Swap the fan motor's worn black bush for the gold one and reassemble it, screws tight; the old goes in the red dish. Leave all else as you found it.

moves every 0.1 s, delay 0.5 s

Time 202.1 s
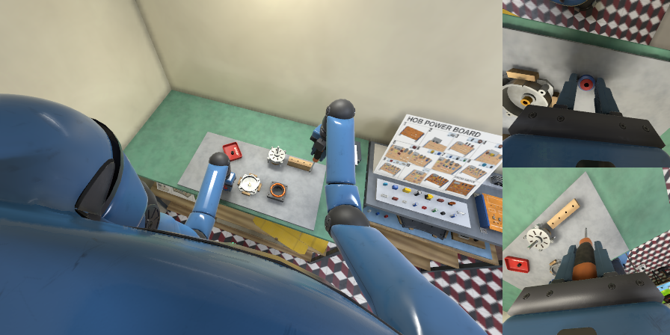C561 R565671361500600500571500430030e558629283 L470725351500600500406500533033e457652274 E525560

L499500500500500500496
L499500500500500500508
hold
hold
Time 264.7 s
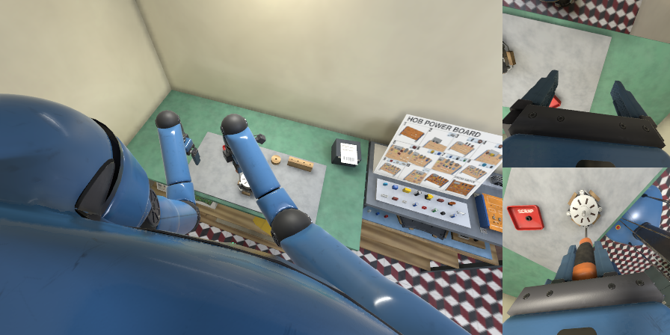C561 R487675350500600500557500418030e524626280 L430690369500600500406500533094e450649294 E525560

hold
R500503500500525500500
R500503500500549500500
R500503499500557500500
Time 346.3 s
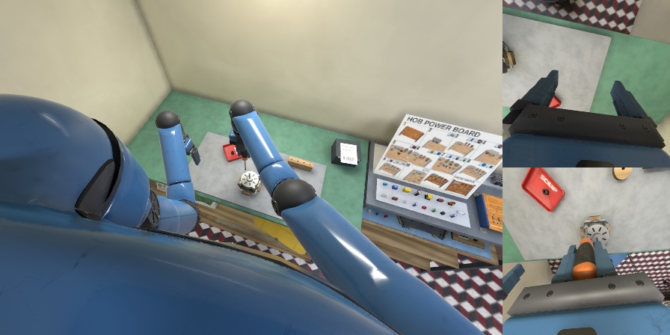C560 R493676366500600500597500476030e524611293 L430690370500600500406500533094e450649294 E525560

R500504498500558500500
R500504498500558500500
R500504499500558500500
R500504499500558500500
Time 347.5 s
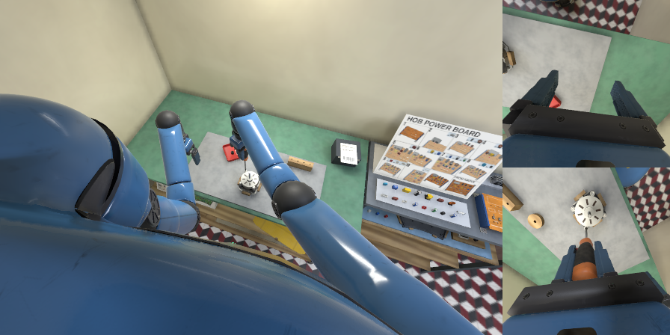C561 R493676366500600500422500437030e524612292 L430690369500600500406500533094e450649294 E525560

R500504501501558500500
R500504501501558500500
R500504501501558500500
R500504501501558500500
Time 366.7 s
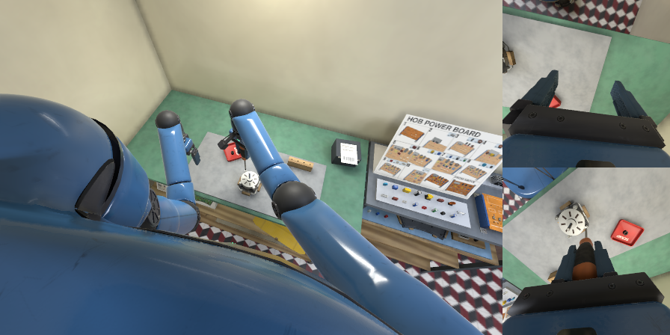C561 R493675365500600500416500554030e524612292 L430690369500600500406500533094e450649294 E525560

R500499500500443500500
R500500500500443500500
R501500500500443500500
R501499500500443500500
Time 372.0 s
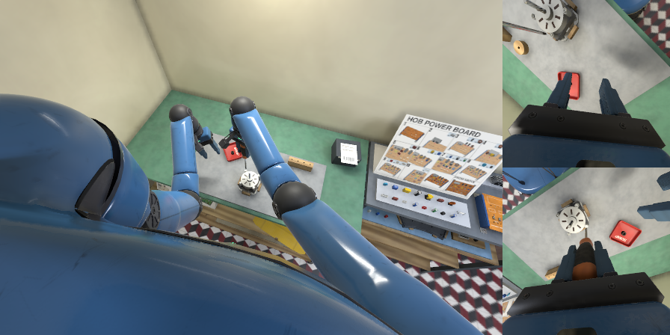C561 R494672366499600501418499557030e524613292 L460689376535593492409533477050e451646301 E525560

R541507511508491513500 L539486503477485488500
R532505508507493509500 L537484503477486489500
R521503505505496506500 L535484503477487489500
R510502502 L532485503477489490500
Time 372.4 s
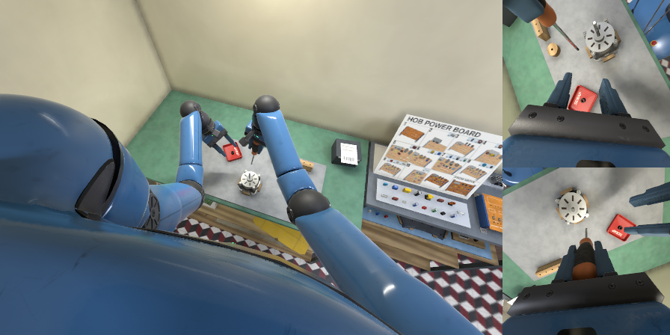C561 R506671370485599506414484549030e534619290 L479685378556581483428538442050e453644308 E525560

R503501500 L527486503479490492500
R500499500500500500500 L520488502484493494500
L514492502489495496500
L508496501495497498500
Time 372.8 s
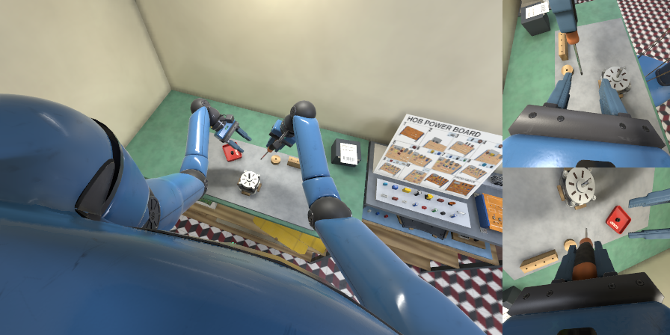C561 R522674374467593513413464535030e547625287 L496678379573562472449523417050e454640315 E525560

L502499500499499499500
L500499499
hold
L501501499
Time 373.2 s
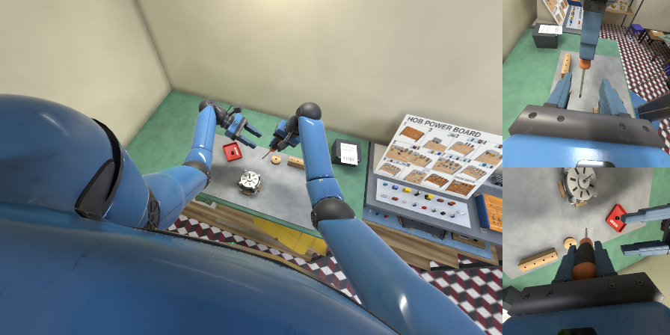C561 R524674375465593514414463534030e549626287 L507673381583544467462502408050e457636320 E525560

L508505496
L517508493
L524511490
L526512489
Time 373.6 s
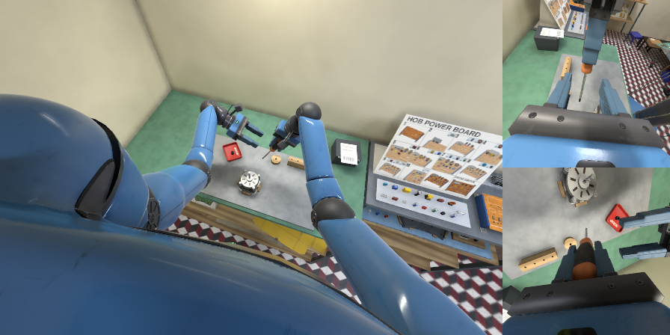C561 R524674375465593514414463534030e549626287 L509672381584542467464500407050e457636321 E525560

L521510492
L515507494
L511505495
L509504496
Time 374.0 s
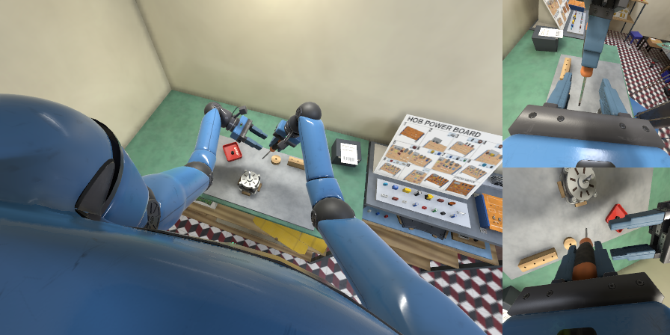C561 R524674375465593514414463534030e549626287 L514675379584542467464500407050e459637320 E525560

L505502497
L502501499
hold
L500499500500500500464
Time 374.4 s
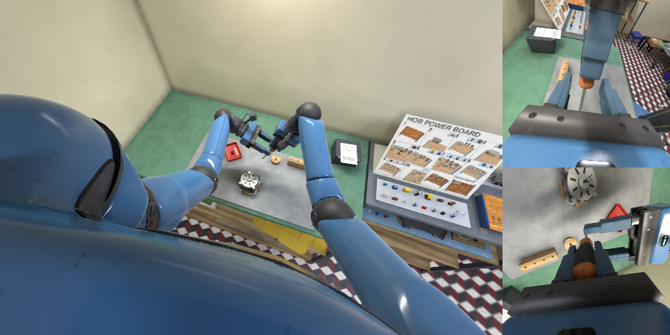C561 R524674375465593514414463534030e549626287 L522679375584542467463500407050e462638317 E525560

hold
hold
hold
hold
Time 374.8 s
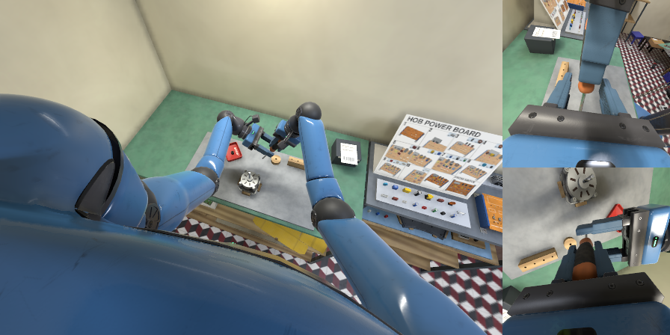C561 R524674375465593514414463534030e549626287 L524680375584542467464500407050e463638317 E525560

hold
hold
hold
R500500499500500500526
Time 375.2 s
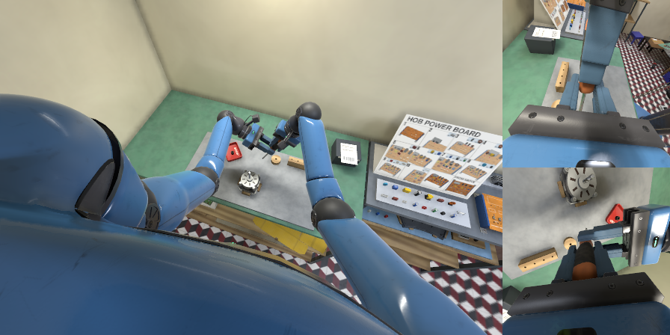C561 R524674375465593514414463534030e549626287 L524680375584542467464500407027e463638317 E525560

hold
hold
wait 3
R501495499
R504487498
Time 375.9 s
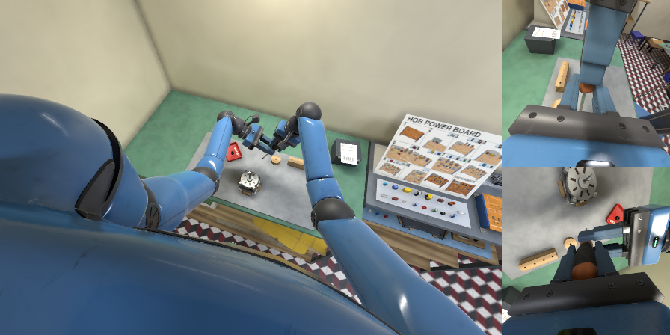C561 R524675375465593514414463534033e549626287 L524680375584542467464500407026e463638317 E525560

R508479497
R511472496
R511469495
R511470495
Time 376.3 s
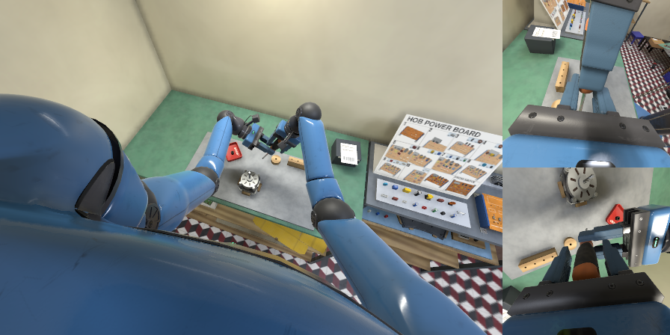C561 R524675374465593514414463534056e549626287 L524680375584542467464500407026e463638317 E525560

R509475496
R507481497
R504488498
R502495499
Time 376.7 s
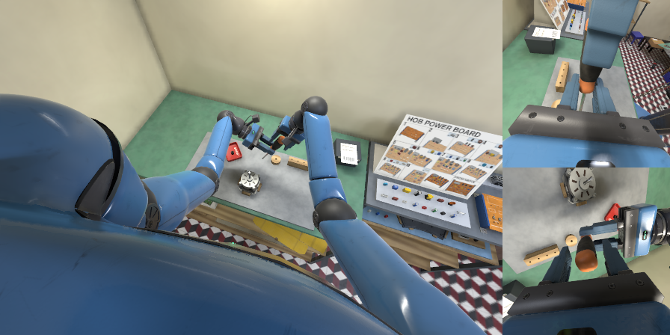C561 R527666373465593514414463534056e551626287 L524680375584542467464500407026e463638317 E525560

hold
hold
R511496501500502500538 L502502498505504500500
R525492501500504500500 L503504495510509499500
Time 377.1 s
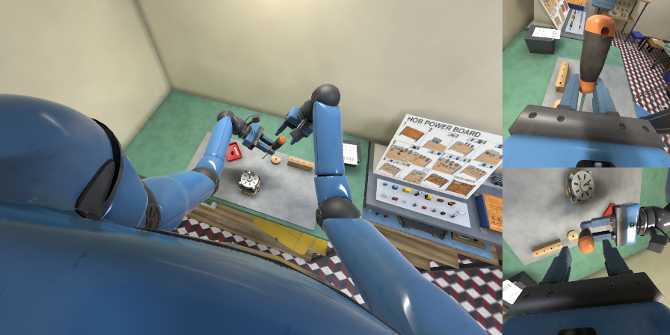C561 R531655372465593514414462534056e552625288 L524680375584542467464500407026e463638317 E525560

R537488501500507500500 L505506493515514499500
R545486501500509500500 L507508492518517499500
R547485502500509500500 L507508492520519499500
R544485502500508500500 L507509492522521499500
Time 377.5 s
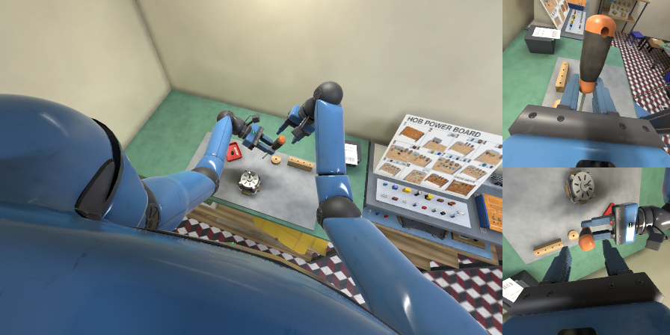C561 R532654371465593514414463534056e553625288 L524680375584542467464500407026e463638317 E525560

R534488501500506500500 L506509492522522498500
R523492500500504500500 L506510492520522498500
R511496500500503500500 L506510493520522498500
R503499500 L506509494520522498500
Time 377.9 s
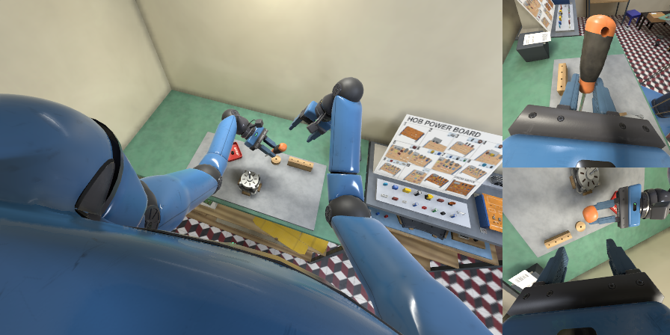C561 R547649372467593517418463543076e559624288 L527683372578549461446520418026e466637318 E525560

L506509494519523498500
L506510494519524498500
L505510495518524497500
L505510495517524497500
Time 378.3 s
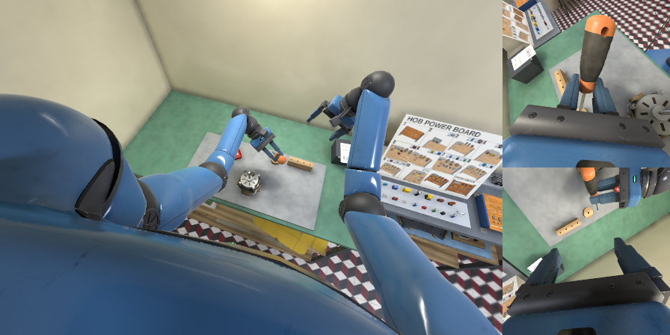C561 R562644373468593521422462550094e566622289 L529688369565561455425544450026e470636320 E525560

L505510496517524498500
L505510497517524499500
L505510497517525499500
L504510498517525499500
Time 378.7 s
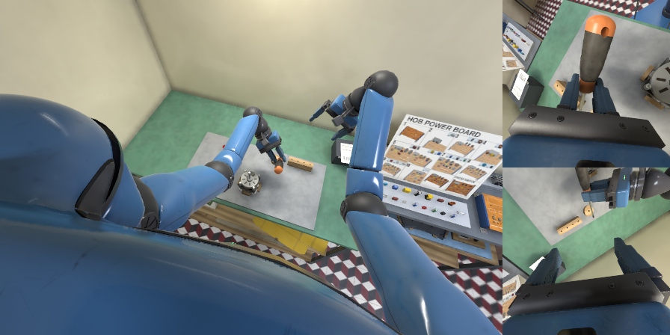C561 R563644373469593521423462551094e567622289 L532692366551573454417555494026e475635319 E525560

L504510499516525499500
L504510499515526499500
L503510499514526500500
L502509500514526500500
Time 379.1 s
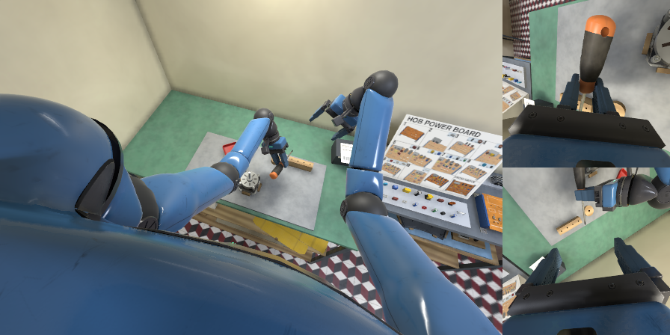C561 R563644373469593521423462551094e567622289 L535697364537583458425553539026e479634318 E525560

L502508500514527501500
L502509500514527502500
L501509500513527502500
L500508501512527503500
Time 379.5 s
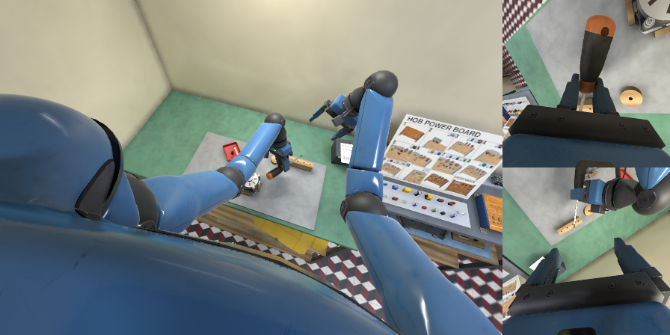C561 R563644373469593521423462551094e567622289 L536702364524592468449540576026e483635315 E525560

L500508501512526504500
L500510501511524503500
L500517501508518502500
L500524500505511501500
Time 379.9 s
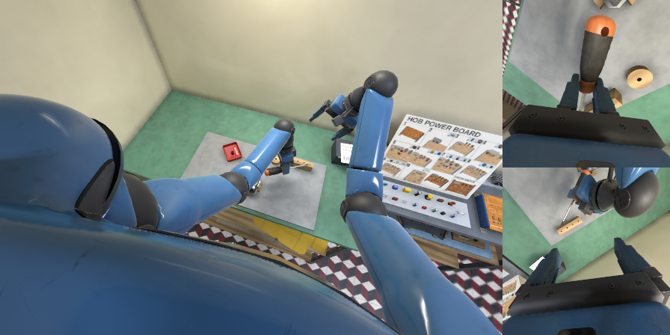C561 R563644373469593521423462551094e567622289 L537706364511597481485521597026e485637310 E525560

L500525500502505501500
L500520500
L500511500
hold
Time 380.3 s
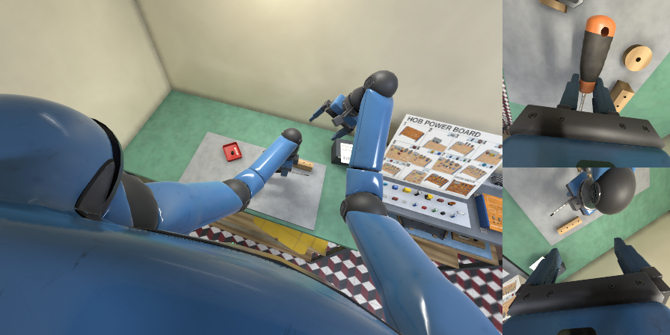C561 R563644373469593521423462551094e567622289 L537710364502600496524504597026e486639306 E525560

hold
hold
hold
hold
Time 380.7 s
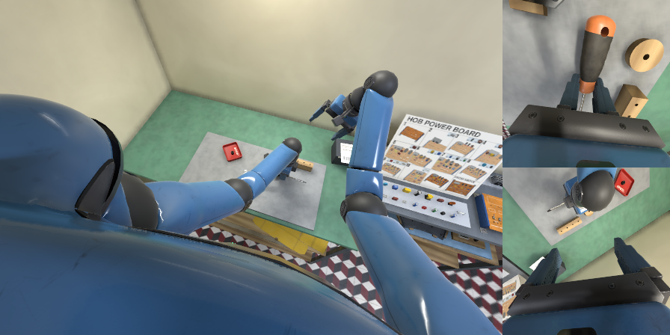C561 R563644373469593521423462551094e567622289 L538721365500600500534500594026e488637307 E525560

L500500500
L500502500
L501504500
L500504500
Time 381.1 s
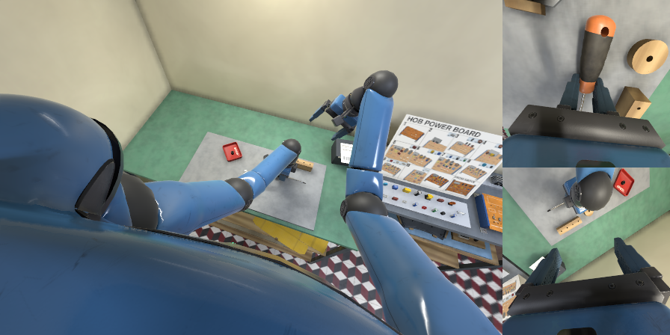C561 R563644373469593521423462551094e567622289 L537722364500600500534500594026e488637307 E525560

L500503500
L500504500
L500504500
L500504500
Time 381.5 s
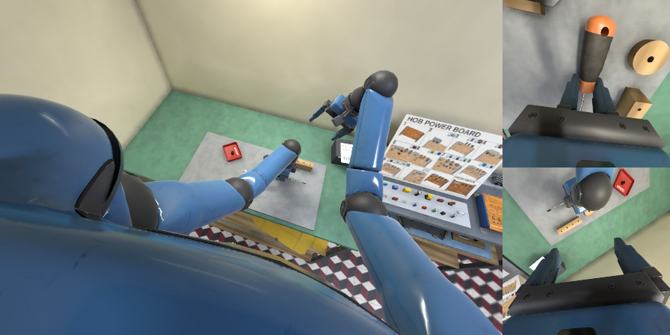C561 R563644373469593521423462551094e567622289 L537723364500600500534500594026e489637307 E525560

L500504499
L500500500
hold
L500500500
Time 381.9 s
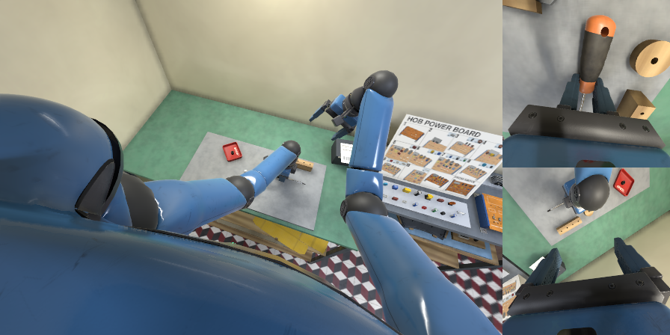C561 R563644373469593521423462551094e567622289 L538725365500600500534500594026e489636308 E525560

hold
hold
hold
L500500500500500500523
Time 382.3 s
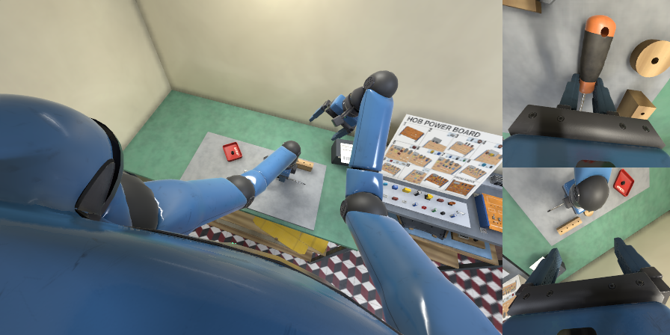C561 R563644373469593521423462551094e567622290 L538725365500600500534500594026e490636309 E525560

hold
hold
hold
hold
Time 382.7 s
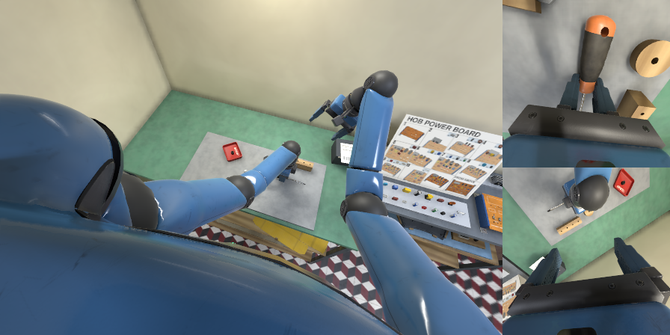C561 R563644373469593521423462551094e567622289 L538725365500600500534500594026e490636308 E525560

hold
L500496499
L499488499
L499479499
L499470500
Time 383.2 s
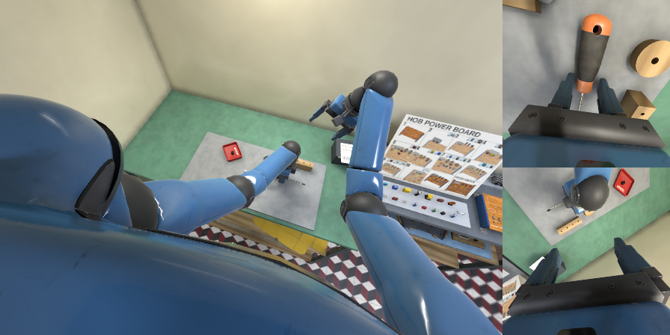C561 R563644373469593521423462551094e567622289 L538725365500600500534500594049e490636308 E525560

L498466497500500500540
L494464493500500500540
L490466488500500500540
L488470486500500500540
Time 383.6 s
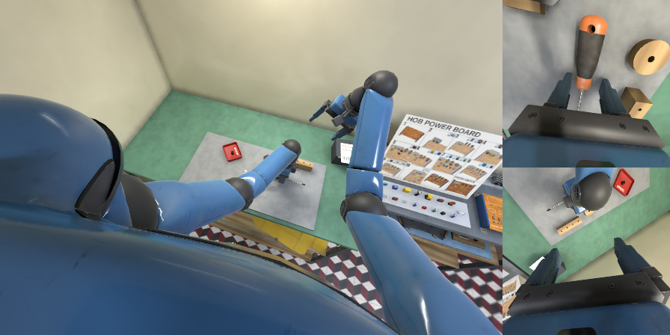C561 R563644373469593521423462551094e567622289 L537721364500600500534500594049e489637307 E525560

L489475487500500501540
L492481490499500501533
L495488493
L497495497
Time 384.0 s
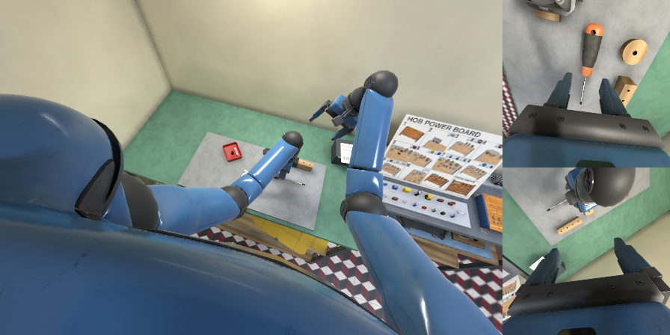C561 R563644373469593521423462551094e567622289 L536706362500600500534500594049e484641302 E525560

L499499499500500500500
hold
hold
hold
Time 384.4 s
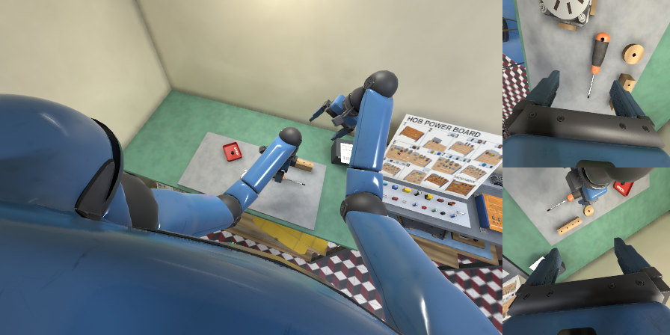C561 R563644373469593521423462551094e567622289 L532696358500600500534500594094e480644297 E525560

hold
hold
hold
hold
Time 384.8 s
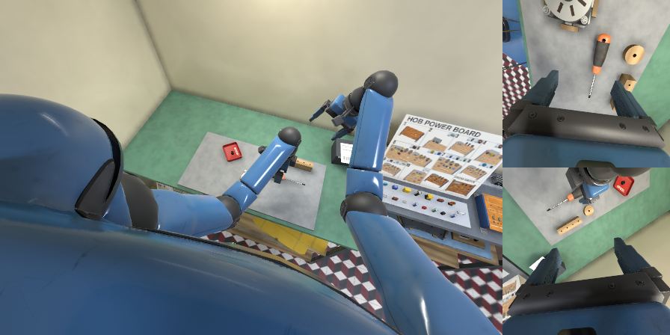C561 R563644373469593521423462551094e567622289 L531695357500600500534500594094e479645296 E525560

hold
hold
hold
hold
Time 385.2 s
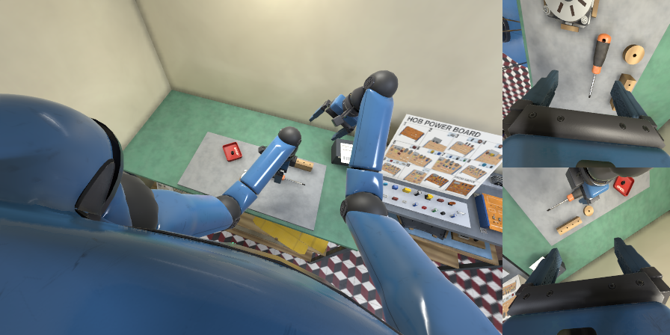C561 R563644373469593521423462551094e567622289 L531695357500600500534500594094e479645296 E525560

hold
hold
hold
hold
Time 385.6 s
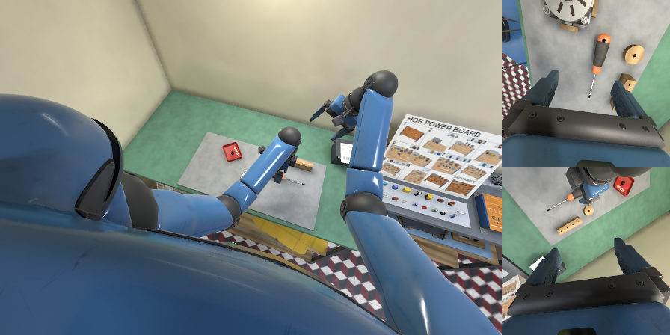C561 R563644373469593521423462551094e567622289 L531695357500600500534500594094e479645296 E525560

done
